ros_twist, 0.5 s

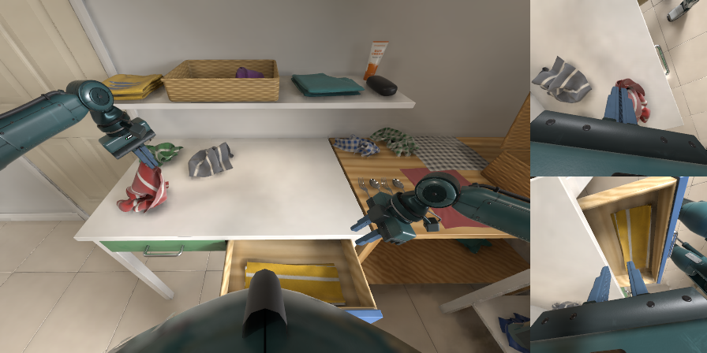R 376 -252 944, 5 41 -91, -100 1 -6, 29. L 550 338 1051, 11 -18 -98, -74 64 -20, 2. Base. Head 0 43. Camera 112 0 1404, 73 0 -68, 0 -100 0

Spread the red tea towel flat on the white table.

right_twist: {linear: {x: 0.055, y: -0.009, z: 0.049}, angular: {x: 0.37, y: 0.03, z: 0.01}}
right_gripper: {position: 0.032}
left_twist: {linear: {x: -0.024, y: -0.122, z: 0.138}, angular: {x: -0.19, y: 0.00, z: -0.22}}
left_gripper: {position: 0.000}
cmd_vel: {linear: {x: 0.000, y: 0.000}, angular: {z: 0.000}}
head: {pan: 0.00, tilt: 0.00}
